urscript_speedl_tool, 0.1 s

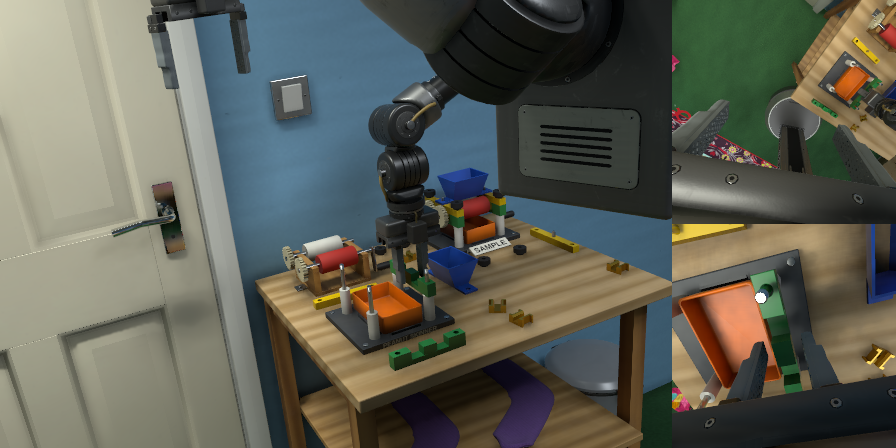R 82 529 1136, 0 100 0, 91 0 41, 37. L -189 93 926, 0 100 0, 71 0 70, 110. Base. Camera 611, -4 34 94, 99 12 0

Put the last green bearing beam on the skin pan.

speedl(in_tool([-0.004, -0.002, -0.009, 0.00, 0.00, 0.00]), a=5) # right
rq_move(170) # right
speedl(in_tool([0.000, 0.000, 0.000, 0.00, 0.00, 0.00]), a=5) # left
rq_move(0) # left
set_base([0.000, 0.000, 0.00])
